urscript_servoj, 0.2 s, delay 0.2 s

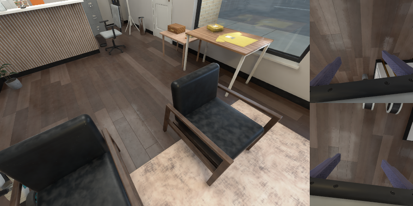R joints 106 23 -80 69 -82 110 -131, 531 -146 246, 0 0 -100, 0 100 0, 128. L joints 123 32 -103 91 -85 83 -118, 570 160 260, 42 4 -91, -9 100 0, 128. Torso joints 213. Base. Camera -842 -1066 752, 61 -34 -72, -54 -84 -7
servoj([1.8415, 0.4041, -1.3910, 1.2110, -1.4277, 1.9230, -2.2854]) # right
rq_move(0) # right
servoj([2.1391, 0.5657, -1.7935, 1.5901, -1.4804, 1.4476, -2.0530]) # left
rq_move(0) # left
set_torso([0.213])
set_base([0.000, 0.000, 0.0000])

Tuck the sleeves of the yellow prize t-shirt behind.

servoj([1.8414, 0.4054, -1.3908, 1.2128, -1.4280, 1.9223, -2.2850]) # right
servoj([2.1395, 0.5654, -1.7936, 1.5908, -1.4810, 1.4474, -2.0519]) # left
set_base([0.016, 0.000, -0.0377])
